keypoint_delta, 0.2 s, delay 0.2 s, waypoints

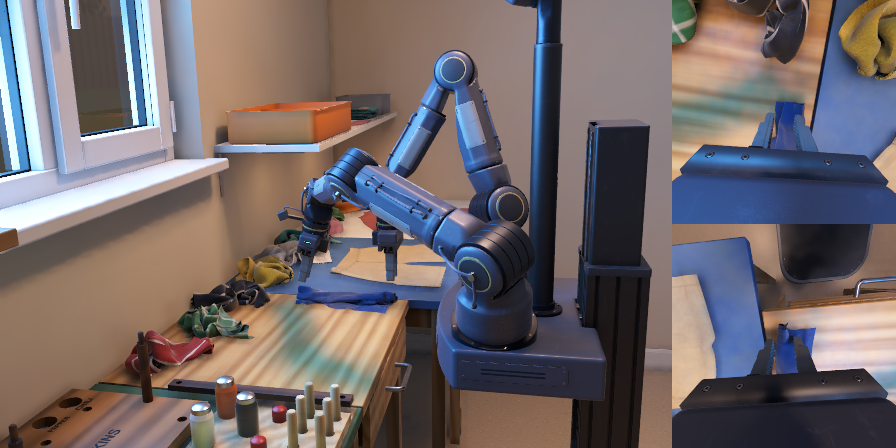R 122 510 1603, 0 100 0, -25 0 -97, 28. L -101 515 1638, -25 97 6, 20 -1 98, 28. Base. Camera 1353, -1 23 97, 100 4 0

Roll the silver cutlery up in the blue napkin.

R502491503499501497499500497 L501492491500499501502500501 B500500500
